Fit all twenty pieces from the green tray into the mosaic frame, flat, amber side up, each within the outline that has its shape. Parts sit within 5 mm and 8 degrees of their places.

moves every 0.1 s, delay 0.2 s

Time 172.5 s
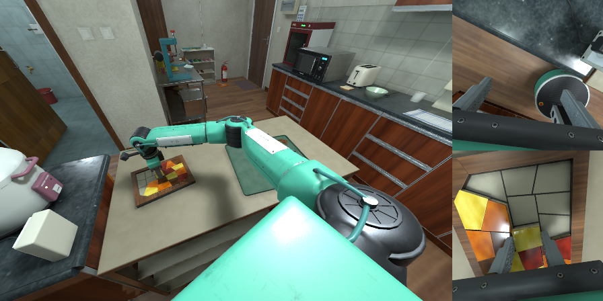C542 R418640365500600500445500584042e511576362 L340592245500600500579500562110e356551154 E462542

R501499499500500500510
R501499499500500500508
hold
hold
hold
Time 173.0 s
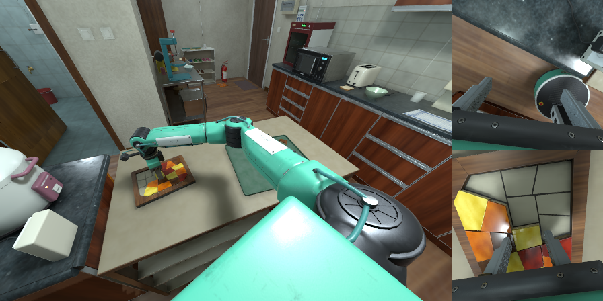C542 R417640365500600500445500584052e511576362 L340592245500600500579500562110e356551154 E463542

hold
hold
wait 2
R503492501500500500516
R508486502500502500500
R521485508500508501500
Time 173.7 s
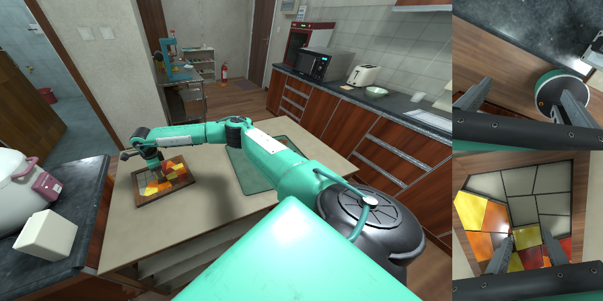C542 R418640365500600500445500584050e511576362 L340592245500600500579500562110e356551154 E462542

R535488514500514501500
R544491518500518500500
R546493518500519500500
R545495518500519500500
R545496518500519500500
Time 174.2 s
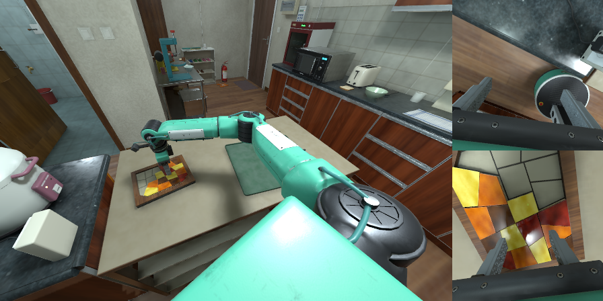C543 R433634372500600500465500594066e529573368 L340591245500600500579500562110e356551154 E462542

R546496518500519500500
R546497518499519500500
R546498518499519499500
R546498518500519499500
R545497518500519500500
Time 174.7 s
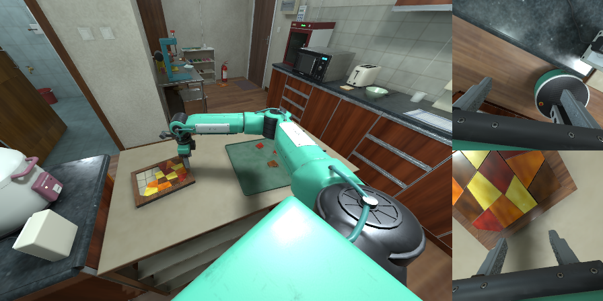C542 R456632382500600500500500600066e551572369 L340591245500600500579500562110e356551154 E463542

R545498518500519500500e537494495
R546498519500519500500e535493494
R545498518500518500500
R545499518500518500500
R545499518500519500500
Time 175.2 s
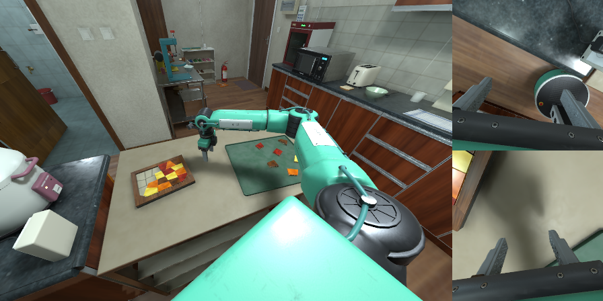C543 R480632392500600500535500594066e572570366 L340592245500600500579500562110e356551154 E463542

R546499518500519499500
R546499518500519499500
R545499518500519500500
R545499518500519500500
R545500518500519500500
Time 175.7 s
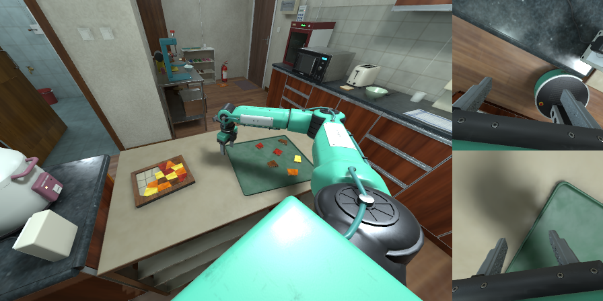C543 R504632402500600500565500576066e589568360 L340592245500600500579500562110e356551154 E463542

R545500518500519500500
R545499518501519500500
R545500517501518500500
R545501517500518499500
R545500518500519499500
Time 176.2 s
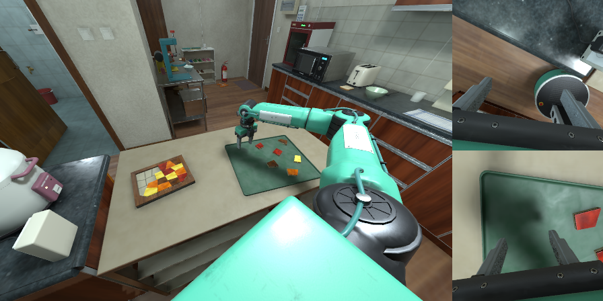C543 R528632412499600500588500548066e601565353 L340592245500600500579500562110e356551154 E463542

R545500518500519500500
R545501518500519500500
R545501518501519500500
R545501518501519500500
R545502517500519499500
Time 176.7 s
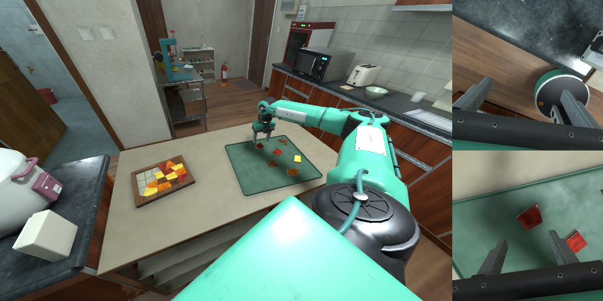C543 R552633423500600499599500515066e608564349 L340592246500600500579500562110e355551154 E463542

R544503517500519499500
R544503517501518500500e501498500
R543504517501518500500e498497503
R538505515501516500500e496501503
R531506512500513499500
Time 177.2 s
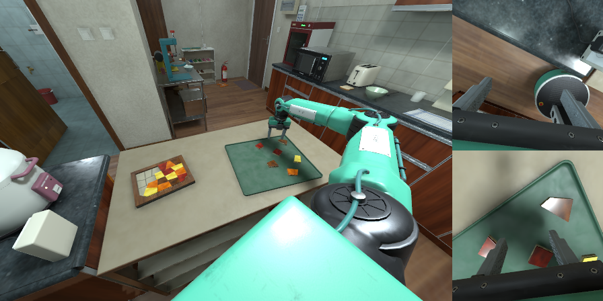C543 R575635433500600500598500480066e610562347 L340592246500600500579500562110e355551154 E463542

R519509506500508499500
R507509502
hold
R500500499
hold
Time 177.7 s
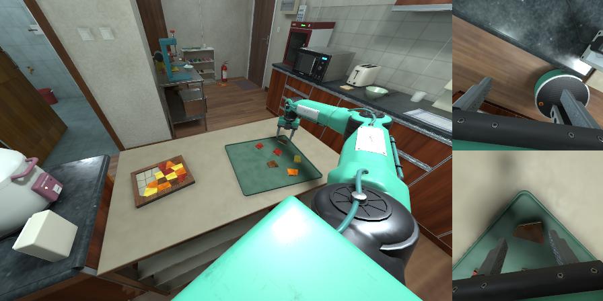C543 R586640437500600500593500464066e608564349 L340592246500600500579500562110e355551154 E463542

R500499499
hold
hold
R499499498
hold
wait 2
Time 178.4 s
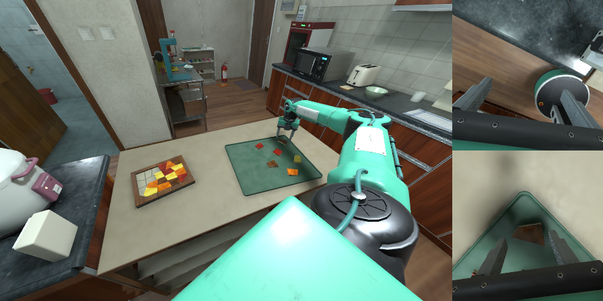C543 R586640437500600500594500465066e608564349 L340592246500600500579500562110e355551154 E463542

R500502499
R500505499
R500508499
R500509499500501500500
R500508498
R500505498
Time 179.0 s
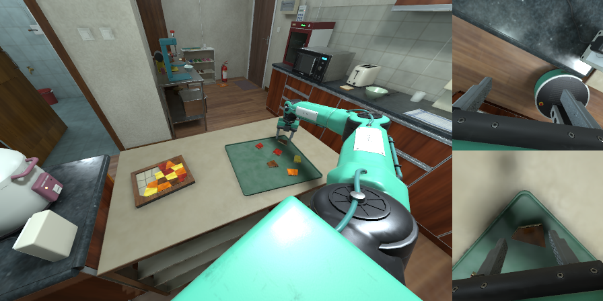C543 R586643437500600500593500465066e607565349 L340592246500600500579500562110e355551154 E463542

hold
hold
hold
R500499499500500500460
R500499499500500500460
R500499499500500500460
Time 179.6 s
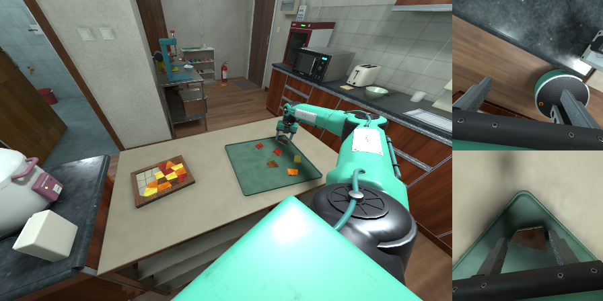C543 R586645437500600500593500464066e607566349 L340592246500600500579500562110e355551154 E463542

R500499499501500500490
R500499499501500500490
R500499499500500500490
hold
hold
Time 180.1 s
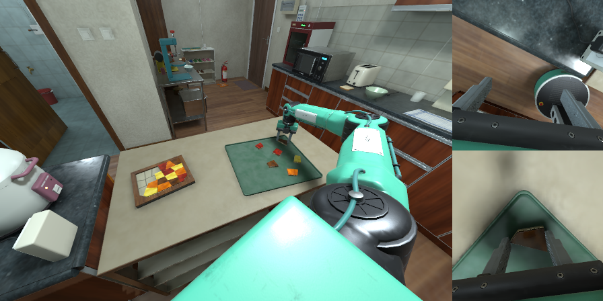C543 R586645437500600500593500464055e607566349 L340592246500600500579500562110e355551154 E463542

hold
hold
R500491499
R497483498500499500500
R484479491500493500500
R468480483500487500500
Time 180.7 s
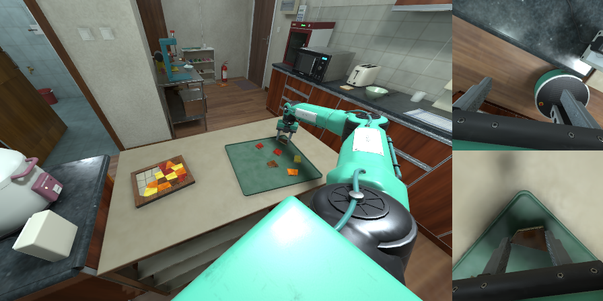C543 R585642437500600500593500464055e607565349 L340592246500600500579500562110e355551154 E463542

R457483477500483500500
R453488475500482501500
R452492474499481501500
R452493474499481500500
R451494475500481500500
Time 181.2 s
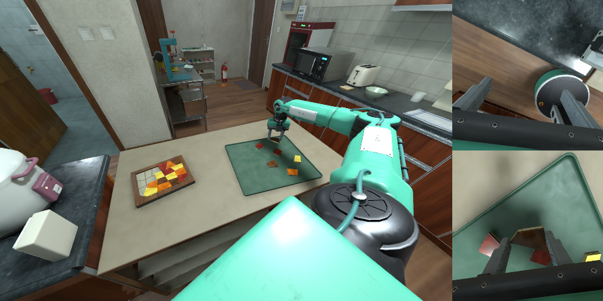C542 R564635426500600500600500494055e611563347 L340592246500600500579500562110e355551154 E463542

R451494475500481501500
R451495474499481501500e488502510
R452495474499481500500e485501512
R452495475500481500500
R452496475500481500500
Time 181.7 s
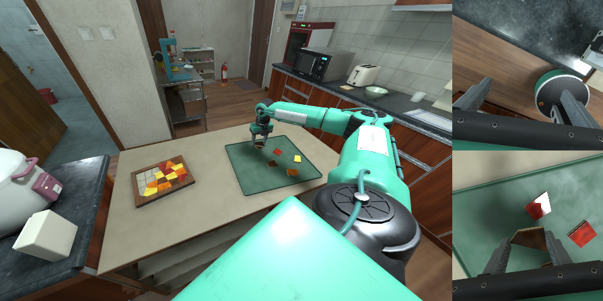C543 R538632413500600500596500529055e606563350 L340591246500600500579500562110e355551154 E462542

R452497475500482501500
R452497475499482501500
R452497475499481500500
R452497475500481500500
R452497475500481501500e468505516
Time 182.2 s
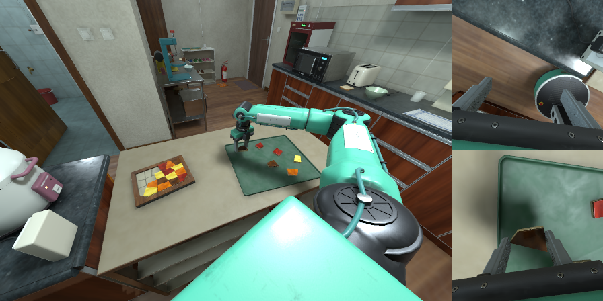C543 R512630399500600500580500560055e595566357 L340591246500600500579500562110e355551154 E462542

R452497474500481501500e465504516
R452498475500481500500e464505515
R452498475500481500500e462505514
R453499475500481501500e458504513
R453499475500481501500
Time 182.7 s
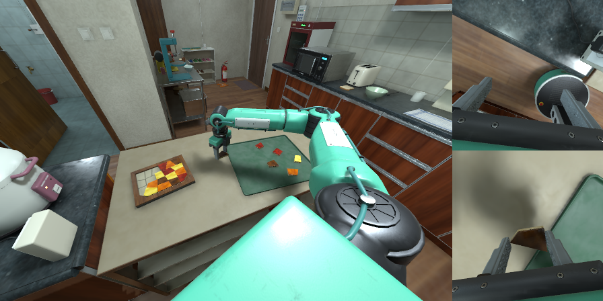C543 R486629386500600500554500584055e577569365 L340591245500600500579500562110e356551154 E462542

R453498475500482501500
R452498475500482500500
R452499475500481500500
R453500475500481500500
R453500475500481501500
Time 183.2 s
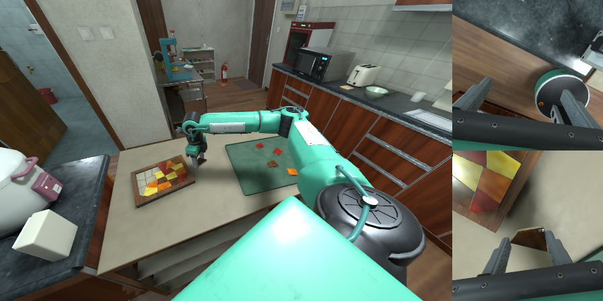C543 R460629372500600500521500598055e554571369 L340591245500600500579500562110e356551154 E462542

R453500475500481501500
R453501476500481501500
R452501476500481500500
R452502475500481500500
R453502475500481501500
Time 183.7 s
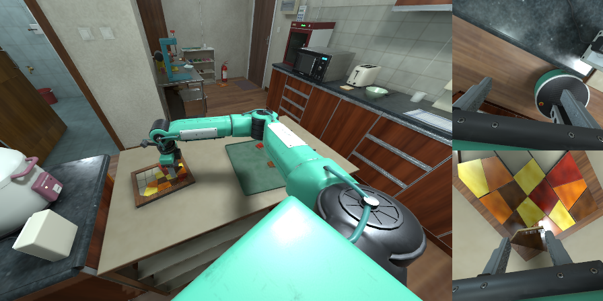C542 R434630359501600500486500599055e527573368 L340591245500600500579500562110e356551154 E463542

R454503476500481501500
R456505477500482501500
R461507479501485501500
R469509483501488501500
R483510490500492501500
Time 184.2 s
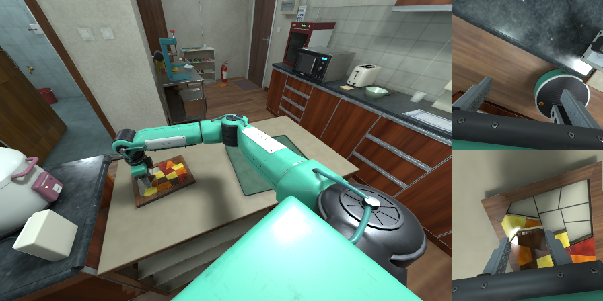C542 R410633346500600500454500589055e503574359 L340592245500600500579500562110e356551154 E462542

R494510496
hold
R502501500
hold
hold
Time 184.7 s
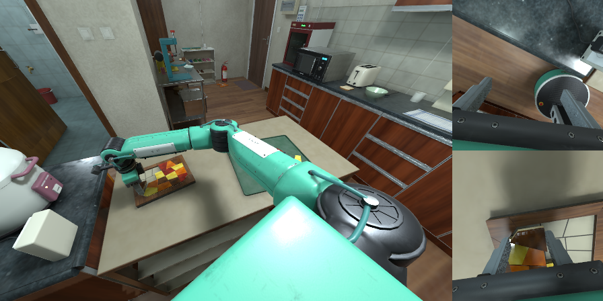C542 R405637344500600500448500585055e498576356 L340591245500600500579500562110e356551154 E462542

hold
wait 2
R503498501
hold
R502499500
hold
